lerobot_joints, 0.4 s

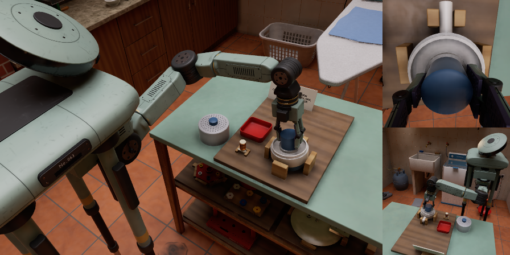R joints 2 106 80 90 74 92 -92, 576 -434 955, -1 -14 -99, -4 -99 14, 54. Torso joints 604. Camera -187 -663 1696, 58 49 -66, 57 -81 -10
{"j1.pos": 1.6, "j2.pos": 106.2, "j3.pos": 80.1, "j4.pos": 89.7, "j5.pos": 73.7, "j6.pos": 91.6, "j7.pos": -91.9, "grip.pos": 45, "t1.pos": 604.4}

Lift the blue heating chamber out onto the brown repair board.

{"j1.pos": 0.4, "j2.pos": 106.4, "j3.pos": 78.8, "j4.pos": 90.7, "j5.pos": 73.6, "j6.pos": 90.9, "j7.pos": -92.1, "grip.pos": 34, "t1.pos": 604.7}
